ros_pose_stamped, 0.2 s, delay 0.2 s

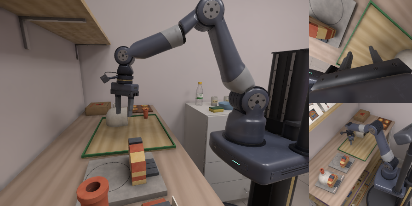R 549 -142 162, 8 1 -100, 68 -73 5, 52. Base. Camera 592 465 335, -27 -94 -22, -96 28 -1
pose: {position: {x: 0.5488, y: -0.1425, z: 0.1622}, orientation: {x: 0.929, y: 0.367, z: 0.039, w: 0.010}}
gripper: {position: 0.0521}
base: {forward: 0.0000, left: 0.0000, turn_left: 0.000}

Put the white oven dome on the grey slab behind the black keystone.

pose: {position: {x: 0.5553, y: -0.2163, z: 0.1612}, orientation: {x: 0.974, y: 0.220, z: 0.051, w: 0.013}}
base: {forward: 0.0001, left: -0.0001, turn_left: 0.000}
